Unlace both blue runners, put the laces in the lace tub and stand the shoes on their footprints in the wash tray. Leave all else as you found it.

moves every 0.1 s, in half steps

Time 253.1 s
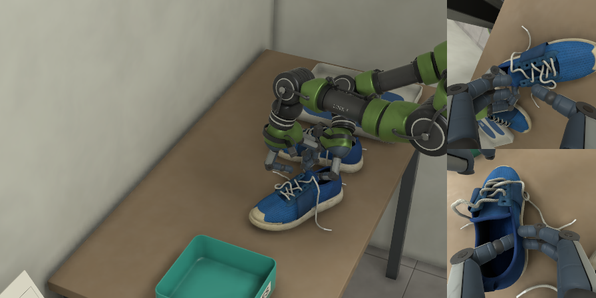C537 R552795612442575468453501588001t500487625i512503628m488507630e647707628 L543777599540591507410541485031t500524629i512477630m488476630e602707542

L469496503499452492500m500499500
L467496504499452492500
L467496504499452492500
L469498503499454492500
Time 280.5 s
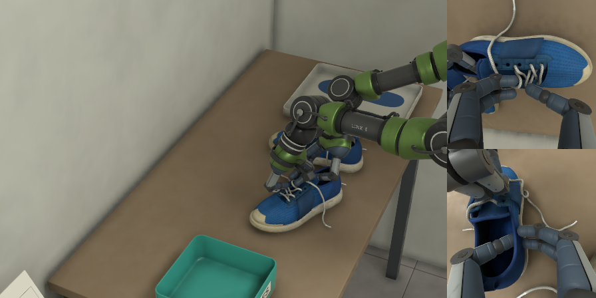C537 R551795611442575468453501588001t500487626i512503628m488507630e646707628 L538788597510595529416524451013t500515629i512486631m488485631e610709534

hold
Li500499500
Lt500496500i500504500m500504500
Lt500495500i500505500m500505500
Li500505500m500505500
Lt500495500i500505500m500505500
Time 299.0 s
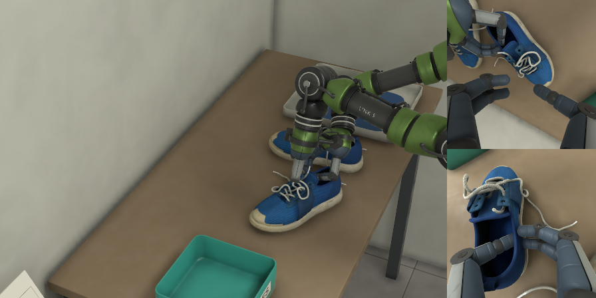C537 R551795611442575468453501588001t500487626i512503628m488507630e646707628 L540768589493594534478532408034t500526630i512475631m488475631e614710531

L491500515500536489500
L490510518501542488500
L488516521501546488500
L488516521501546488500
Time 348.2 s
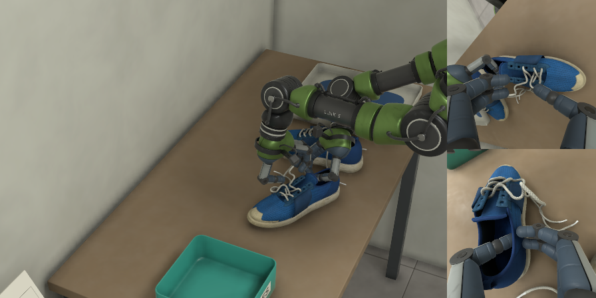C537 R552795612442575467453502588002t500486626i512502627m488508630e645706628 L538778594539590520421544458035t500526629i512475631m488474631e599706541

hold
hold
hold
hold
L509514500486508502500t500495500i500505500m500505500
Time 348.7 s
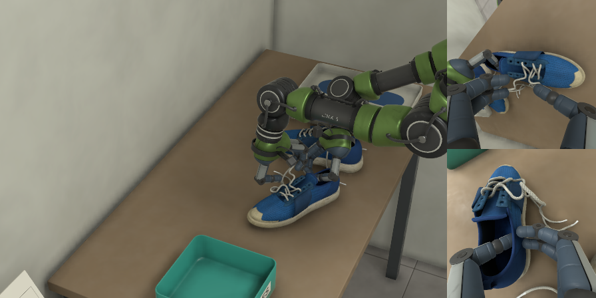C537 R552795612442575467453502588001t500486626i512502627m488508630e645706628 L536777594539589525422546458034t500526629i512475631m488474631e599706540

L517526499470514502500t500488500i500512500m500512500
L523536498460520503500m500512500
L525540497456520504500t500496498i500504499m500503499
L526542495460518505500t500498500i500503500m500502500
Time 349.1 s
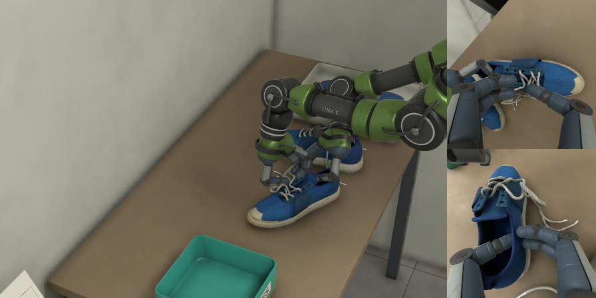C537 R552795612442575467453502588001t500486626i512502627m488508630e645706628 L539782593539592505418538457014t500516629i512485631m488485631e597705545

L524542496469514503500t500496498i500503499m500503499
L524544494t500489495i500508497m500509497
L520542495t500499500i500501500m500501500
L515532495t500495498i500505498m500505498
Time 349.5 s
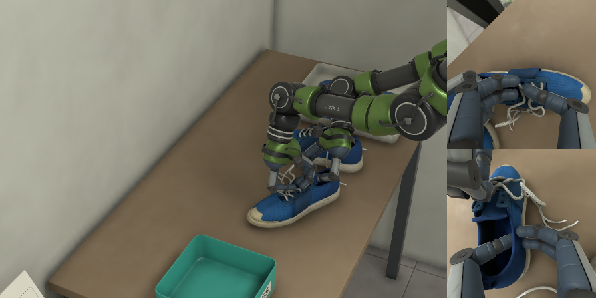C537 R552795612442575467453502588002t500486627i512502627m488508630e645706628 L543789592538592490415531458003t500510626i512490629m488489629e596703549

Lt500505504i500497502m500498502
Lm500498502
Lt500505504
Lt500506505
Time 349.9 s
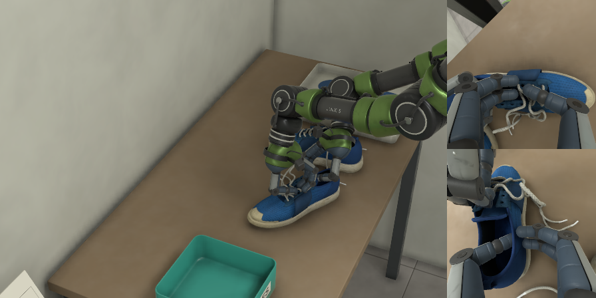C537 R552795612442575467453502588002t500486627i512502627m488508630e645706628 L544790592537592490414530458006t500510626i512487631m488488630e596703549

Lt500507505m500498501
Lt500499504i500505500m500504501
Lt500499503
Lt500498503i500505500m500505500
Lt500502502i500505500m500506500
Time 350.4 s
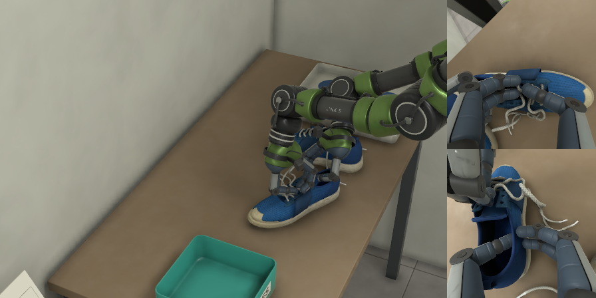C537 R552795612442575467452501588002t500486627i512502627m488508630e645706628 L543790592537592490414530458002t500509628i512491631m488490631e596703549

Li500505500m500506500
Li500505500m500506500
Li500505500m500506499
Li500501500m500501499
Lt500495498i500504497m500506496
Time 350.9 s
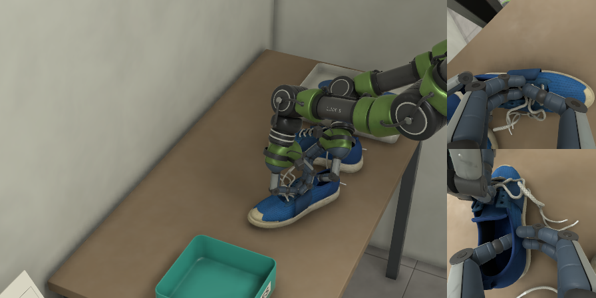C537 R552795612442575467452501588002t500486627i512502627m488508630e645706628 L543790592537592490414530458000t500510628i512497631m488496632e596703549

Lt500489494i500508494m500510493
Lt500488493i500509494m500511493
Li500507496
hold
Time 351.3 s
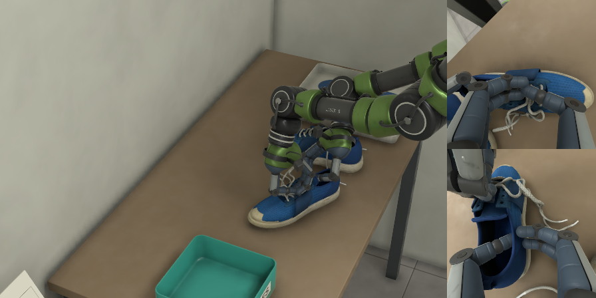C537 R552795612442575467452502588002t500486627i512502627m488508630e645706628 L543790592537592490415530458000t500507626i512501628m488498630e596703549

Lt500489494i500505496m500509494
Li500506496
Lt500488493m500510493
hold
L506502499i500507496m500511493
L506500499t500487492i500507495
hold
Lt500488493i500506496m500510493
Lt500490495i500504497m500508495
Lt500493497i500502499m500506496
Lt500495498i500500499m500505497
Lt500496499m500504498
L506500499t500495498m500504497
L505498498t500494498i500502499m500505497
L505494498t500494497i500503498
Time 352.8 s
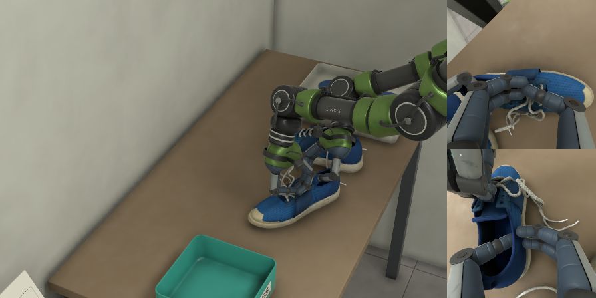C537 R552795612442575467452502588002t500486627i512501627m488508630e645706628 L543790592538592490415530458000t500508627i512500628m488499630e596703549

L505492498m500505496
L505490498t500496498i500502499m500504497
L503492497t500495498
L498490496m500505497
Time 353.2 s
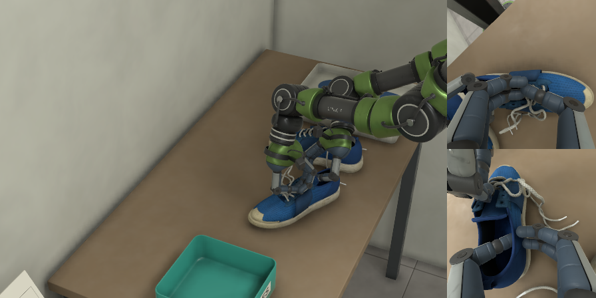C537 R552795612442575467452502588002t500486627i512501627m488508630e645706628 L544789592538592490415530458000t500507627i512500629m488498630e597704548

L498492496t500494497i500503498
Li500504498m500506496
Lt500493496m500507496
Li500505497m500507495
Lt500492495m500508495
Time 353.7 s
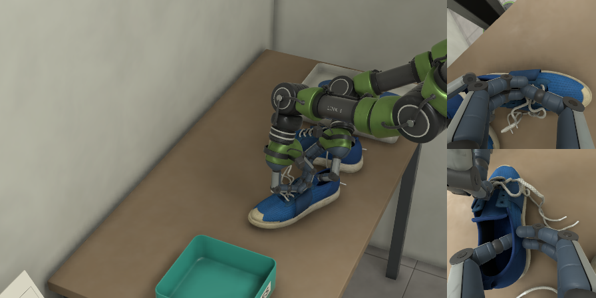C537 R552795612442575467452502588002t500486627i512502627m488508630e645706628 L544788591538592490415531458000t500507628i512501629m488498631e597704548

Li500505497
Lt500491494m500509494
L499494498i500506496
L499492498t500490494
L498488496m500510494
L498488496t500490493i500507495m500510493
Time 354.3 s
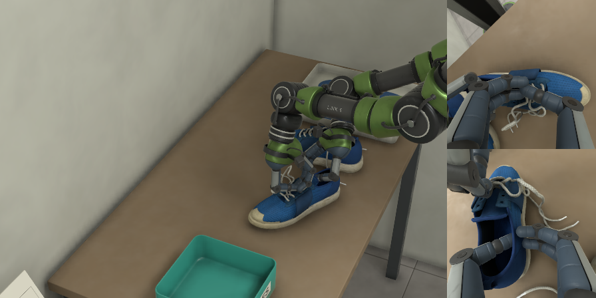C537 R552795611442575467452502588001t500486627i512502627m488508630e645706628 L544787591538592490415531458000t500506627i512501629m488499631e597704548

Lt500489493m500511493
Lt500489492i500508495m500511492
Lt500488492
Lm500512491
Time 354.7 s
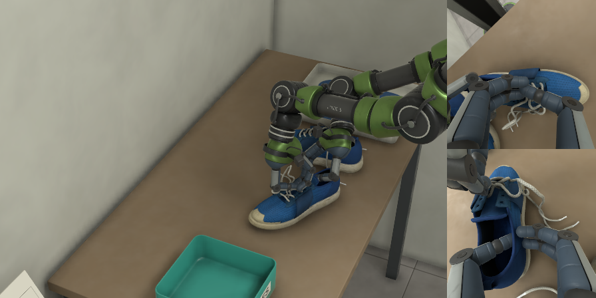C537 R552795611442574466452502588001t500486626i512502627m488508630e645706628 L543787591538592490415531458000t500506627i512502629m488499631e597704548

Lt500487491i500509494
Lm500513491
Lt500487490
Lt500487490i500510493m500513490
Lm500513490
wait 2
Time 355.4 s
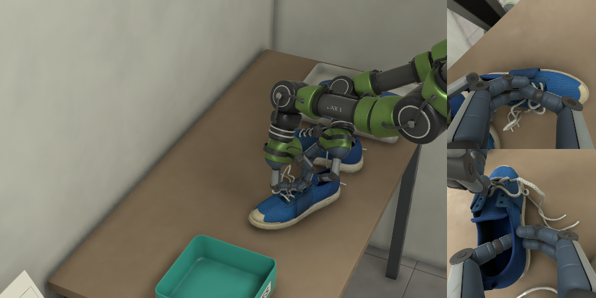C537 R552795611442575467452502588001t500486626i512502627m488508630e645706628 L543786591538592490415531458000t500505627i512502628m488499631e597704548

Li500509494
hold
hold
hold
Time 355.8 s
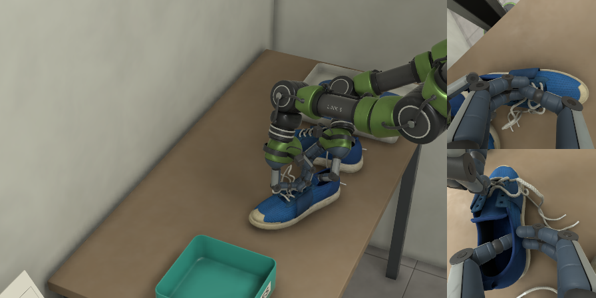C537 R552795612442575467452502588001t500486626i512502627m488508630e645706628 L543786591538592490415531458000t500505627i512502629m488499631e597704548

hold
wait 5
L498498501
L496496500
L492494501
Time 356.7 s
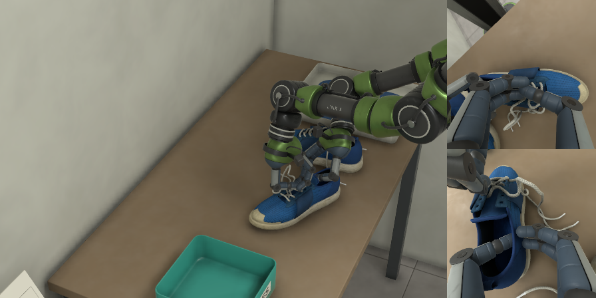C537 R552795612442575467452502588001t500486626i512502627m488508630e645706628 L543786591538592490415531458000t500505627i512502629m488499631e597704548

L490494502
L489494505
L487494506
L487494506
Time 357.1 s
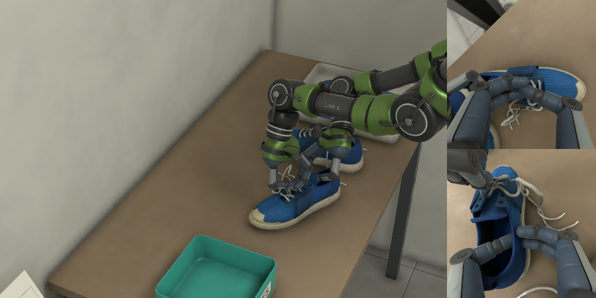C537 R552795612442575467452502588001t500486626i512502627m488508630e645706628 L542786592538592490415531458000t500504627i512502629m488500631e596703549

L486494504
hold
hold
L495496502
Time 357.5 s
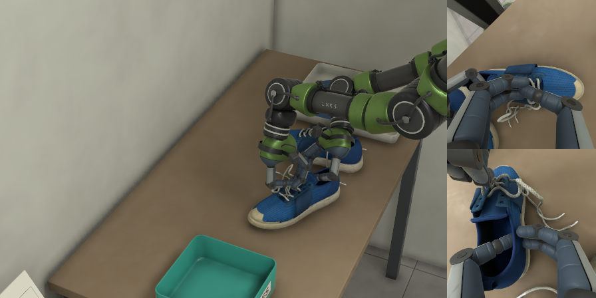C537 R551795612442575467453502588001t500486626i512502627m488508630e645706628 L540785592538592490415531458000t500504627i512502629m488500631e595702550

hold
hold
hold
hold
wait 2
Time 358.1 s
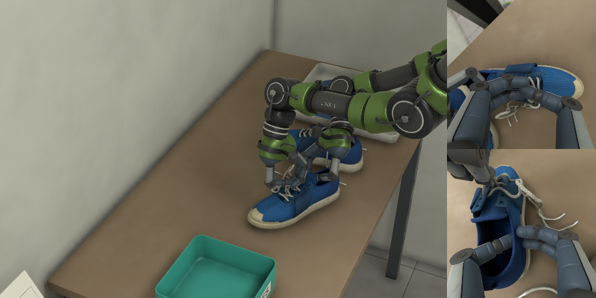C537 R551795612442575467453502588001t500486626i512502627m488508630e645706628 L540785592538592490415531458000t500504627i512502629m488500631e594702550

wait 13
Lt500489492i500507495m500510492
Lt500501498i500495499m500498497
Lt500514502i500479502m500482501
Lt500519503i500474502m500479500
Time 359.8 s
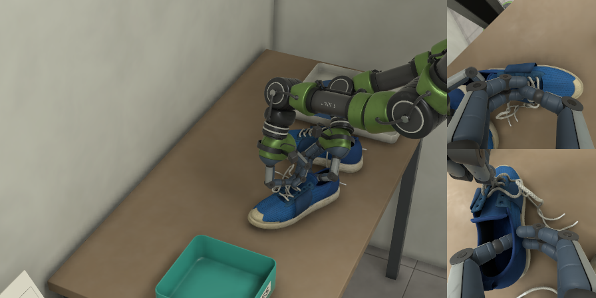C537 R551795612442575467453502588001t500486626i512502627m488508630e645706628 L540785592538592490415531458000t500506626i512497628m488498629e594702550

Lt500521504i500479502m500478501
Li500488501m500486500
Li500495500
Lt500502500
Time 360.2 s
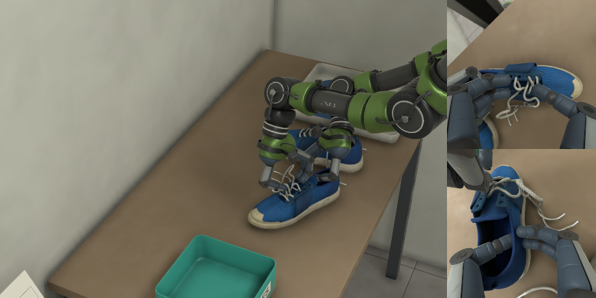C537 R551795612442575467453502588001t500486626i512502627m488508630e645706628 L540785592538592490415531458031t500525629i512477631m488477630e594702550

L502500499m500499500
L504502500
L505494502
L505478506
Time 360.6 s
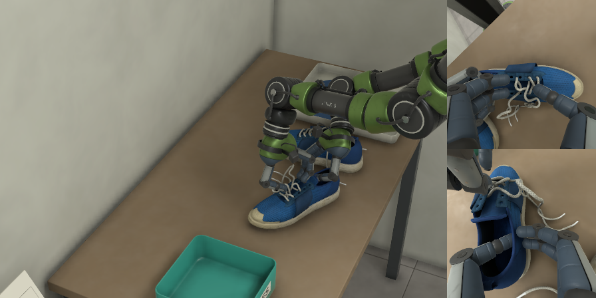C537 R551795612442575467453502588001t500486626i512502627m488508630e645706628 L540785593538592490415531458034t500526629i512475631m488475631e595702550

L501464508504498500500
L497460508511494500500
L490466502521490497500
L484478498531486497500
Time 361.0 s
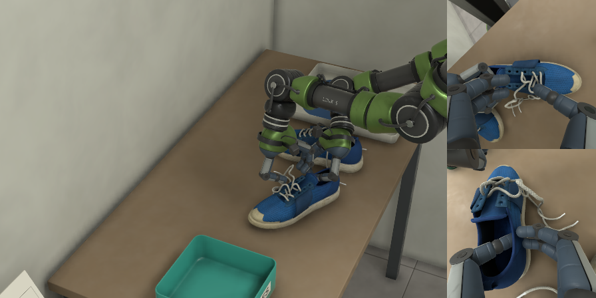C537 R552795612442575467453502588001t500486626i512502627m488508630e645706628 L540779594538592495416533457034t500526629i512475631m488475631e596704548

L482486495540484495500
L481492493544482496500
L484494494538482496500
L489496496526488499500
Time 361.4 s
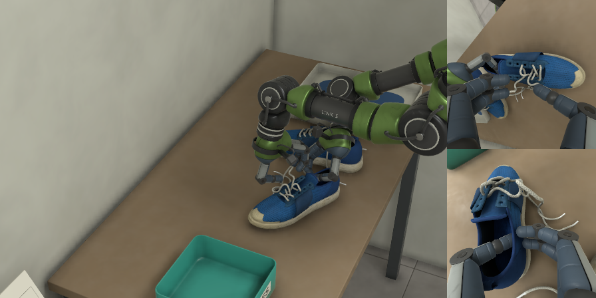C537 R552795612442575467453502588001t500486626i512502627m488508630e645706628 L537777594540589521421545458034t500526629i512475631m488475631e598706541

hold
hold
hold
hold
L513510499488502503500t500493500i500505500m500505500
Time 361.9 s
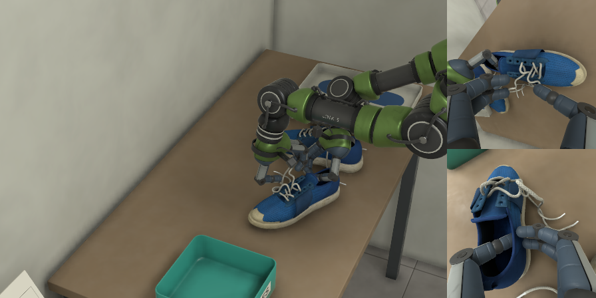C537 R552795612442575467453502588001t500486626i512502627m488508630e645706628 L536777594539589525422546459034t500526629i512475631m488475631e599706539

L523520496475504509500t500490500
L530528498466504513500t500495500i500505500m500505500
L531530497465504514500t500495500i500505500m500505500
L528532498472504510500i500505500m500505500
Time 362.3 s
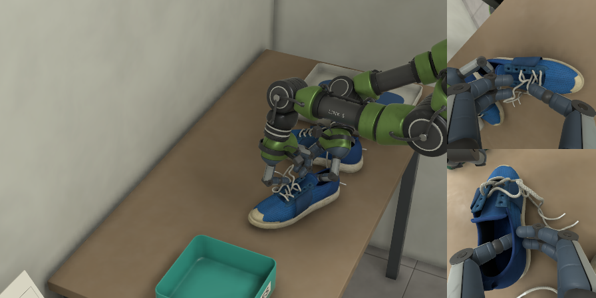C537 R552795612442575467453502588001t500486626i512502627m488508630e645706628 L540781593534593511419535454021t500519629i512480631m488480631e601706541

L523534498481502506500t500499500i500501500m500501500
L517538499t500495498i500503499m500503499
L515538500t500499500i500502500m500502500
L511528500498500501500t500496498i500503499m500503499
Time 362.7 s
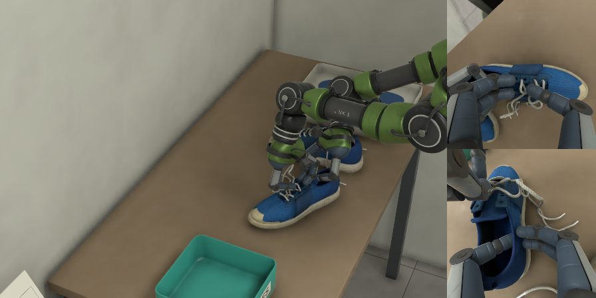C537 R552795612442575467453502588001t500486626i512502627m488508630e645706628 L543787593532595503417529452014t500515629i512484630m488484630e601706543

Lt500494497i500506498m500506498
Lt500501501i500500501m500501501
Li500499501m500499501
hold
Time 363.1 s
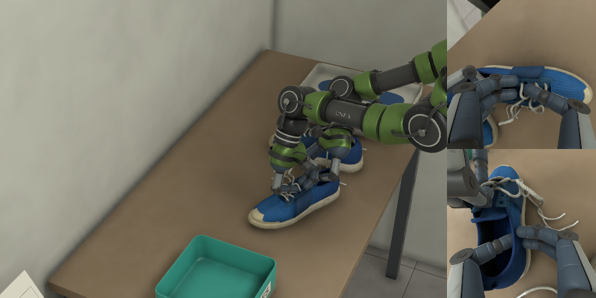C537 R552795612442575467453502588001t500486626i512502627m488508630e645706628 L544789593532595502417529452009t500513628i512487630m488487630e601706544

hold
L499500498t500495500i500505500m500505500
Lt500495500m500505500
Lt500495500m500505500
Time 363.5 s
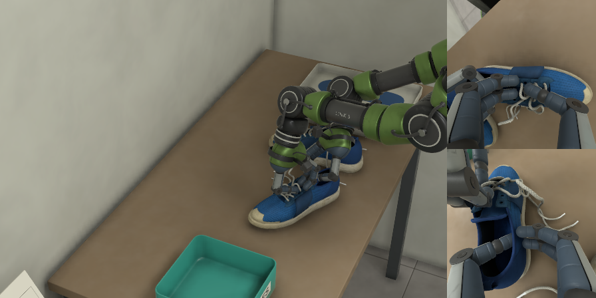C537 R552795612442575467453502588001t500486626i512502627m488508630e645706628 L544789593532595503417529452006t500511629i512489631m488489631e601706544

Lt500495500i500505500m500505500
Lt500495500i500505500m500505500
Lt500495500i500505500m500505500
Lt500495500i500505500m500505500
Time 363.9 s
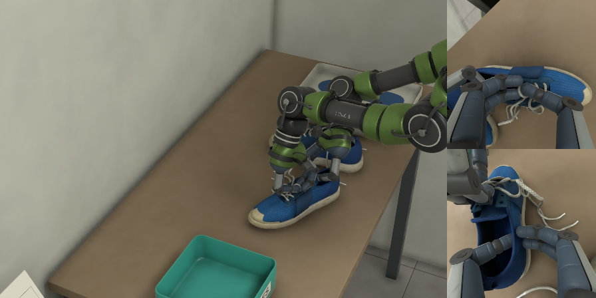C537 R552795612442575467453502588002t500486626i512502627m488508630e645706628 L544789593532595503417529452000t500507630i512494631m488494631e601706543

Lt500495500i500505500m500505500
Lt500495500i500505500m500506500
Lt500495497i500503498m500504498
Lt500488491i500508494m500509493
Lt500482486i500513491m500514490
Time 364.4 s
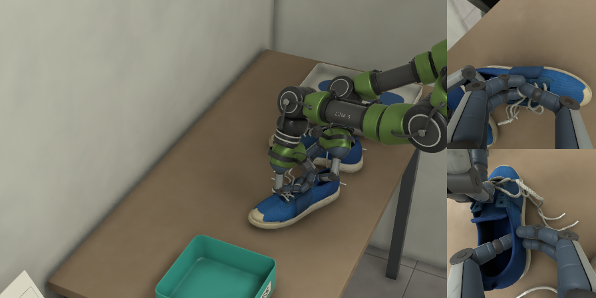C537 R552795612442575467453502588001t500486626i512502627m488508630e645706628 L544789593532595503417529452000t500505630i512497631m488496632e601706543

L500498500t500482485m500514490
L498494501i500512492
L496490502i500511493
L496488500t500484487
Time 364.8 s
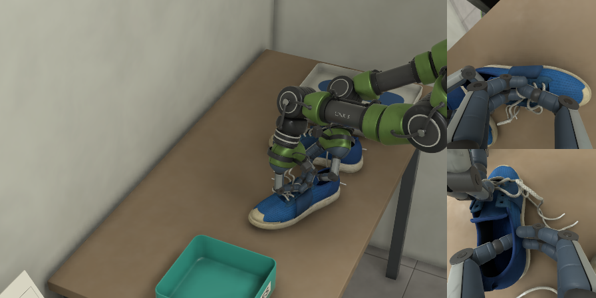C537 R551795612442575467453502588001t500486626i512502626m488508630e645706628 L544789593532595502417529452000t500502629i512500629m488498630e601706543

L492484501
L487482501
L484480503
L479480503
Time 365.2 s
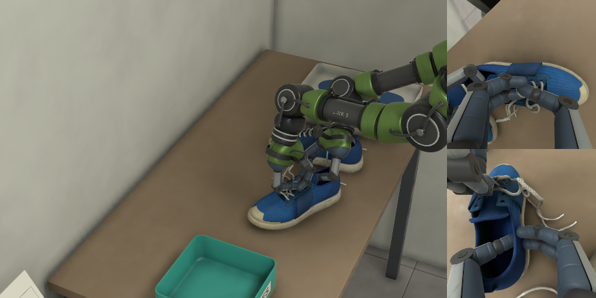C537 R551795612441574468453501588000t500487625i512502625m488507629e646707628 L542787593532595502417529452000t500502629i512500629m488498630e601706544

L477480504
L474480505m500513491
L476482504
hold
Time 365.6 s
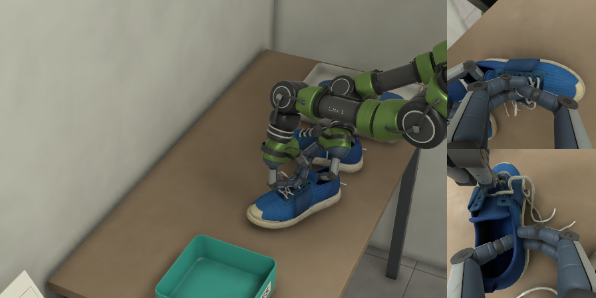C537 R551795612441574468453501588000t500488625i512502625m488507629e646707628 L540786593532595502417529452000t500502629i512500629m488497632e599705545

Li500511493
hold
hold
hold
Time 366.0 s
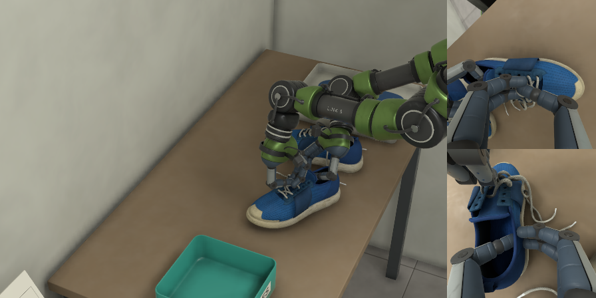C537 R551795612442575468453502588000t500487625i512502626m488508630e645706628 L539785593532595502417529452000t500501629i512499629m488497632e598705545

hold
hold
hold
L496492500501500502500
